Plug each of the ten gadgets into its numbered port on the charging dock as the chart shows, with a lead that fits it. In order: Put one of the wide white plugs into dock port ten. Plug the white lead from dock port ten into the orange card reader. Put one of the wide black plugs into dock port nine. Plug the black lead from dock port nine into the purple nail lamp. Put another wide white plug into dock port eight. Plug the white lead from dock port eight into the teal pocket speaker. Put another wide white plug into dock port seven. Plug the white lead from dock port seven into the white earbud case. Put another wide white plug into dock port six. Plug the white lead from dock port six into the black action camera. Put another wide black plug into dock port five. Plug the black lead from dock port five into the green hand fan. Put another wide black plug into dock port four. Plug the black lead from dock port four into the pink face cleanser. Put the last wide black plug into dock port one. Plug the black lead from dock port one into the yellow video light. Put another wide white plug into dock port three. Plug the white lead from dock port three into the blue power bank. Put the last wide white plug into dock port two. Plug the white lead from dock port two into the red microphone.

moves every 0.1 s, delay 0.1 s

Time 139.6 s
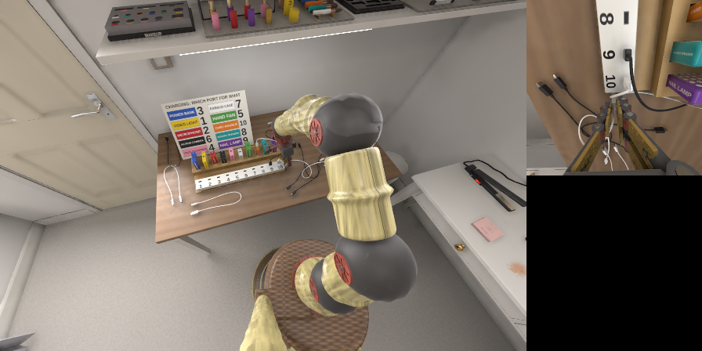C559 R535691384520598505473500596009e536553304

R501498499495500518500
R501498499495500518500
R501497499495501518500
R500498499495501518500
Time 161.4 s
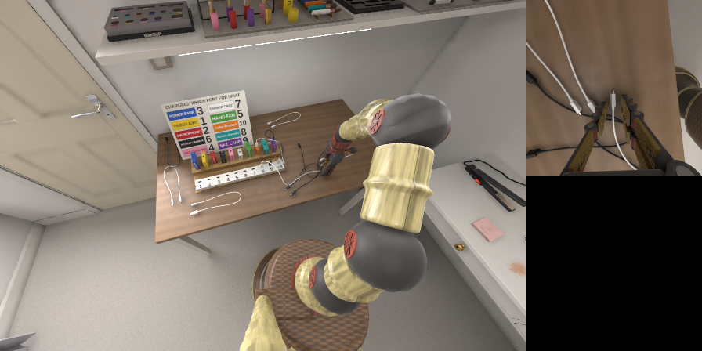C559 R585700378500600500507500400026e565556307

hold
hold
hold
hold
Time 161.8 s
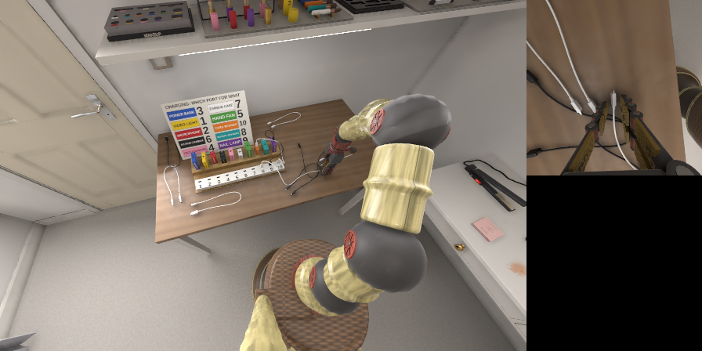C559 R585700378500600500507500400021e565556307

hold
hold
hold
hold
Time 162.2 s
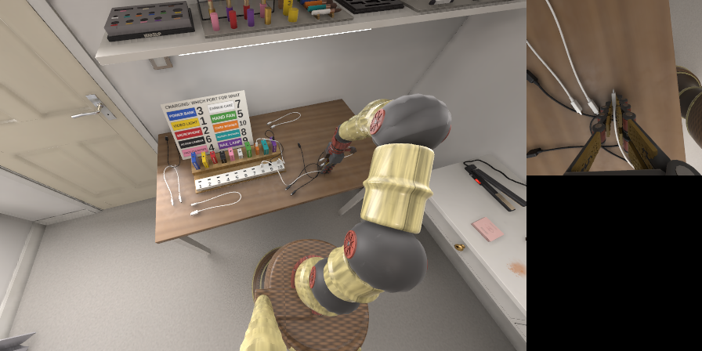C559 R585700378500600500507500400007e565556307

hold
hold
R500498499
R500496499
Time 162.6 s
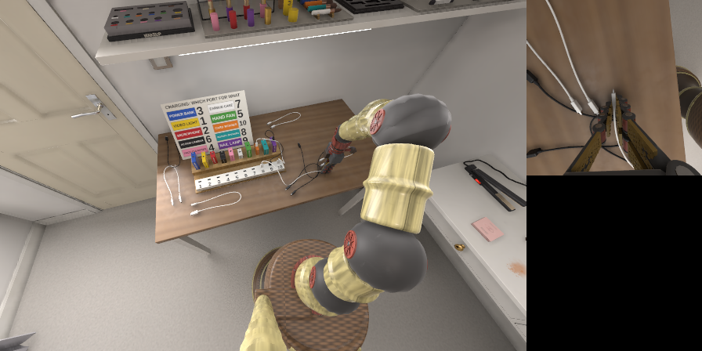C559 R585700378500600500507500400006e565556307

R499492499500501500500
R497487499500507500500
R494483500500513500500
R490482501500521500500
